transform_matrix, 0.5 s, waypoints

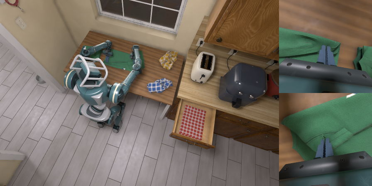R 582 -188 830, -23 0 -97, 1 100 0, 3. L 506 128 825, -57 0 -82, 0 100 0, 4. Base. Camera -416 -548 2278, 41 12 -91, 31 -95 2
right matrix: -0.973 0.005 -0.232 0.582 0.006 1.000 -0.001 -0.188 0.232 -0.003 -0.973 0.830; gripper: 0.003
left matrix: -0.820 -0.004 -0.573 0.506 -0.003 1.000 -0.004 0.128 0.573 -0.001 -0.820 0.825; gripper: 0.004
base: 0.000 0.000 0.000

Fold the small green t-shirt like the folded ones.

right matrix: -0.971 0.015 -0.239 0.547 0.015 1.000 0.003 -0.187 0.239 -0.001 -0.971 0.874; gripper: 0.001
left matrix: -0.871 -0.002 -0.491 0.488 -0.002 1.000 0.000 0.129 0.491 0.001 -0.871 0.846; gripper: 0.001
